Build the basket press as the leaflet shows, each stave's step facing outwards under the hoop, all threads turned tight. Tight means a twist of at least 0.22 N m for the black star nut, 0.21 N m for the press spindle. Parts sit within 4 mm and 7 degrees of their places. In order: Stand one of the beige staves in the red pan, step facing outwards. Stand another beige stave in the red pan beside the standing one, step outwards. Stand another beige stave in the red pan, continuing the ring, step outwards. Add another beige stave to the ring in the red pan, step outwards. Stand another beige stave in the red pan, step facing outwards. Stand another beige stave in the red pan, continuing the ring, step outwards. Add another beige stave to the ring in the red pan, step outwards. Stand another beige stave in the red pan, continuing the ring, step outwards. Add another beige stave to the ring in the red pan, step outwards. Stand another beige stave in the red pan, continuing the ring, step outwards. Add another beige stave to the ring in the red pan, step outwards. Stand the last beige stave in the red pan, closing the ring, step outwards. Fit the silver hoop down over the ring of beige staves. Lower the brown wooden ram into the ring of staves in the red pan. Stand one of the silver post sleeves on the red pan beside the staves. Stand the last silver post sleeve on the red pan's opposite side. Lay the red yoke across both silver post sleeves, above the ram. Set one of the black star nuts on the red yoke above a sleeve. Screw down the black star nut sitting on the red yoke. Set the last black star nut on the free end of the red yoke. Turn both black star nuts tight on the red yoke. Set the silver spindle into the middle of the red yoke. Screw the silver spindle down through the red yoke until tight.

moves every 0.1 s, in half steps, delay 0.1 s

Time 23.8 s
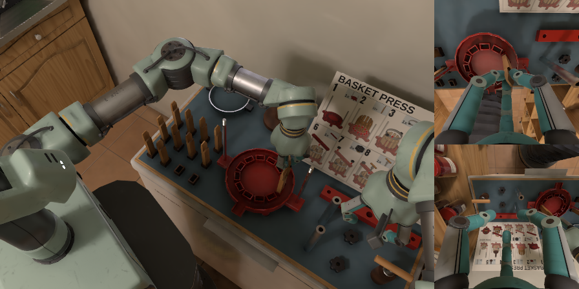C558 R566652307500600500457500590044t500470646i526515646m474515647e552613241 L539697363506600499599494492005t500514649i507496647m492496648e470636392

L490512500500500508500
L490510500502500510500
L492510500
L492510500502500506500
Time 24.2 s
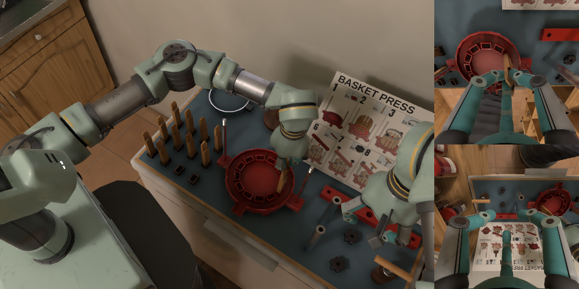C558 R566652307500600500457500590044t500470646i526515646m474515647e552613241 L538699363502600500600498492005t500514649i507496647m492496648e472637390

L494508500
hold
hold
hold
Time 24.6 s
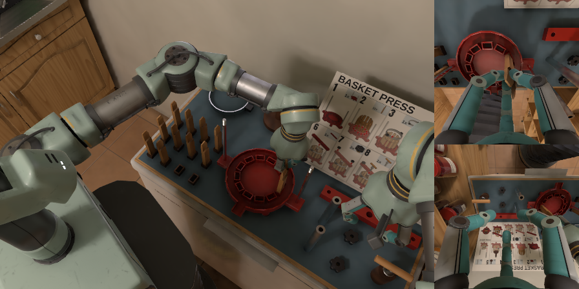C558 R566652307500600500457500590044t500470646i526515646m474515647e552613241 L538701363500600500600500492005t500514649i507496647m492496648e472637390

hold
hold
hold
L494498500
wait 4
Lt500505499i504498500m496498500
hold
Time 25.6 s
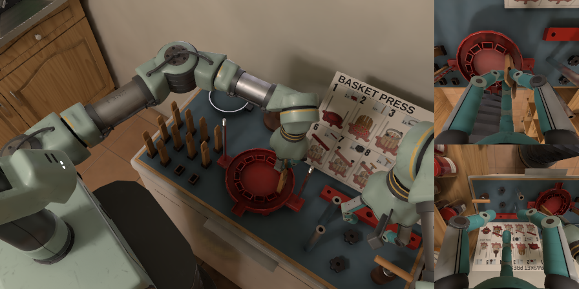C558 R566652307500600500457500590044t500470646i526515646m474515647e552613241 L538701363500600500600500492005t500514649i507496647m492496648e472637390

Lt500505499i504498500m496498500
Lt500505499i505497500m495497500
Lt500506499i503498500m497498500
Lt500507499
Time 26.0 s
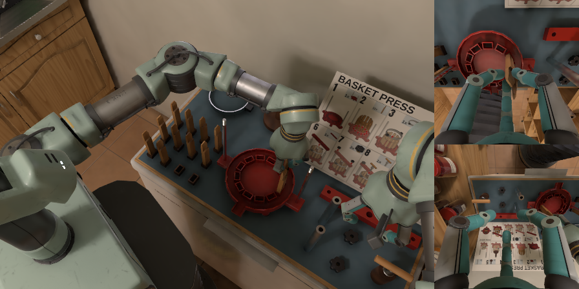C558 R566652307500600500457500590044t500470646i526515646m474515647e552613241 L537701363500600500600500492017t500521647i512493647m487493647e472637390

hold
Lm500500499
hold
hold
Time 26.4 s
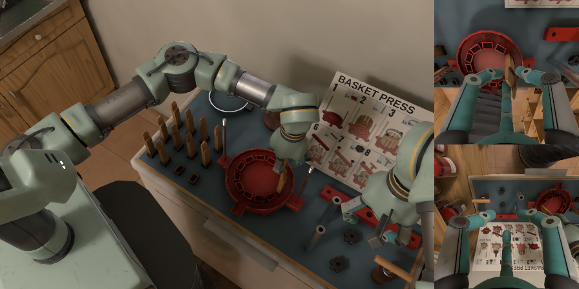C558 R566652307500600500457500590044t500470646i526515646m474515647e552613241 L537701363500600500600500492022t500527646i513492647m487492647e472637390

hold
L496484500
L494468500
L486442501500502500500
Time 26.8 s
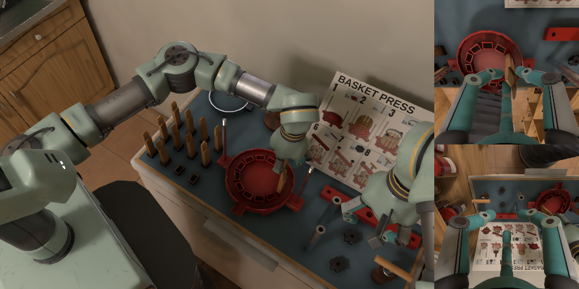C558 R566652307500600500457500590044t500470646i526515646m474515647e552613241 L537701363500600500600500492023t500527646i513492647m487492646e472637390

L470424499500504500500
L430424495500510500500
L390438490500518500500
L352464490500524500500
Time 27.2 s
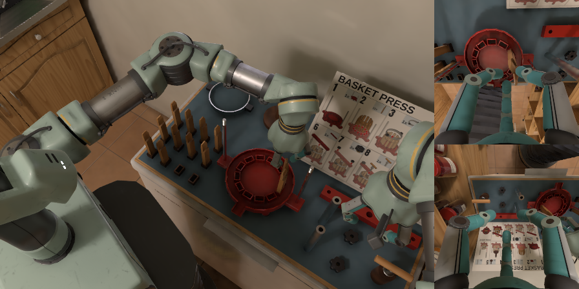C558 R566652307500600500457500590044t500470646i526515646m474515647e552613241 L532690363500600500599500489023t500527646i513492647m487492646e466629395

L332488490500526500500e405496586
L322506497498528502500e399514586
L318518507498528502500
L321524523498528502500
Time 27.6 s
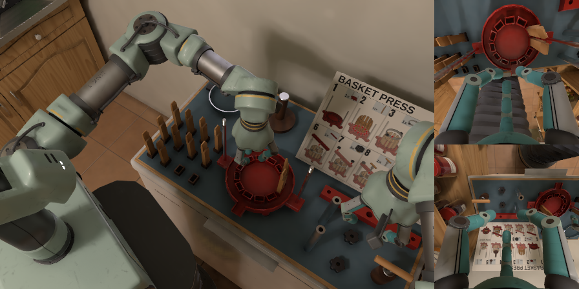C558 R566652307500600500457500590044t500470646i526515646m474515647e552613241 L511687362501600500597499477023t500527646i513492647m487492646e455628405

L321528537500528502500
L328532554500530502500
L332536566500530502500
L339540580500530502500
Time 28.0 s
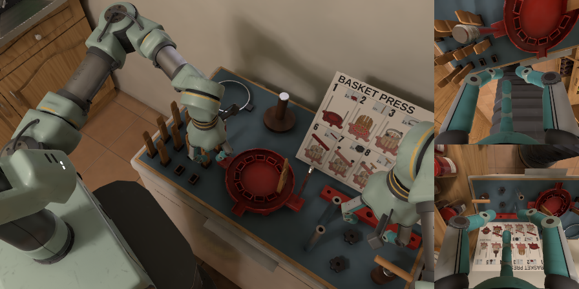C558 R566652307500600500457500590044t500470646i526515646m474515647e552613241 L484692367501600500593499462023t500527646i513492647m487492646e436631417

L345540586500528502500
L357540583500524502500
L375538573500520502500
L404534556500514500500
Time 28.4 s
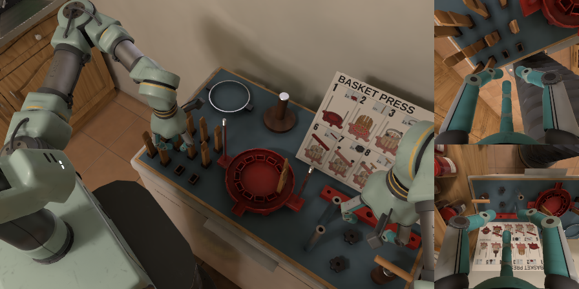C558 R566652308500600500457500590044t500470646i526515646m474515647e552613241 L461698380500600500586500449023t500527646i513492647m487492646e407635425

L435528536
L465518519
hold
L494502502
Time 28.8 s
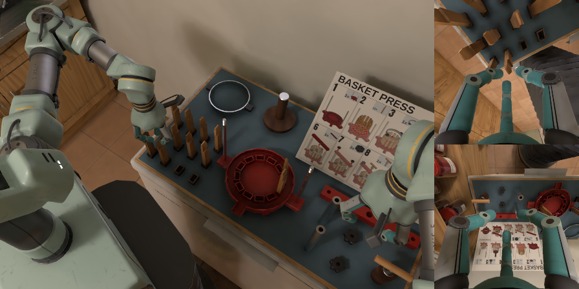C558 R565652308500600500457500590044t500470646i526515646m474515647e552613241 L448703387501600500583499444023t500527646i513492647m487492646e389639425

hold
hold
hold
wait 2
L500496498
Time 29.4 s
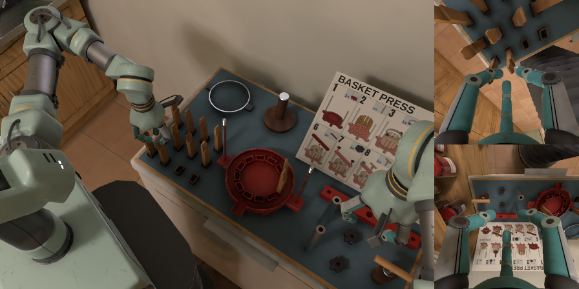C558 R565652308500600500457500590044t500470646i526515646m474515647e552613241 L448703388500600500583500444023t500527646i513492647m487492646e388639425

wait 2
L502506496
L504514496500502500500
L504530496
L502542498
L500544498
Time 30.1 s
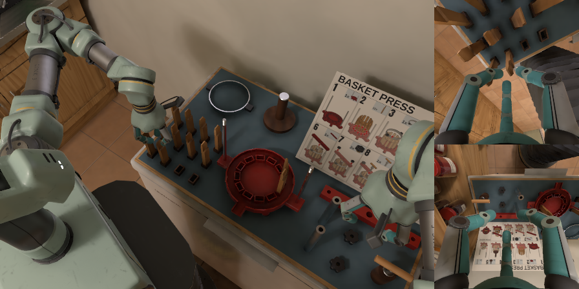C558 R565652308500600500457500590044t500470646i526515646m474515647e552613241 L448706387500600500582500443023t500527646i513492647m487492646e390641425

L498536498500500500500
L498522498
hold
hold
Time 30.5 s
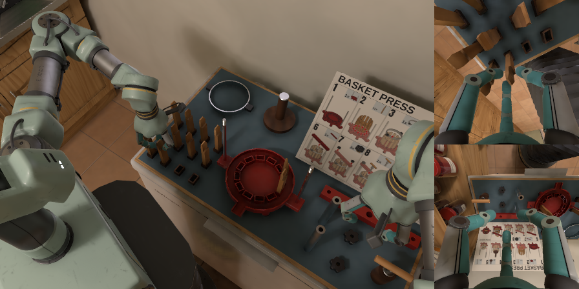C558 R566652308500600500457500590044t500470646i526515646m474515647e552613241 L448712387500600500582500443023t500527646i513492647m487492646e390644426

hold
hold
Lt500495501i496502500m504502500
Lt500492500
Lt500491499i496502500m504502500
